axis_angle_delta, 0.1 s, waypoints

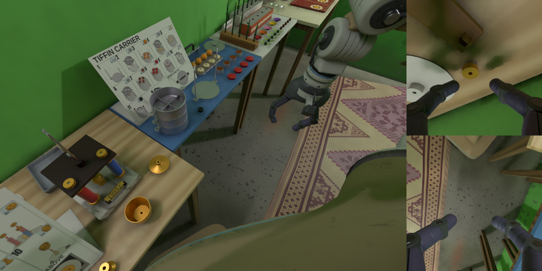R 270 -402 221, 6 7 -100, 79 61 9, 45, tips 0 -31 146, 0 31 147. L 484 581 45, 40 -7 -91, 17 99 0, 39, tips 0 28 146, 0 -27 146. Base. Camera 84 -35 622, 52 -28 -81, -48 -88 0

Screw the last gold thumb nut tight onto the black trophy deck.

right position: 0.1 -0.1 -0.1; rotation: 0.10 -0.38 0.92 0.3; gripper: 4.5; thumb: 0.0 0.0 0.0; index: 0.0 0.0 0.0
left position: 0.3 -0.4 0.0; rotation: 0.02 0.70 0.72 0.2; gripper: 4.0; thumb: 0.0 0.0 0.0; index: 0.0 0.0 0.0
base: 0.0 0.0 0.0
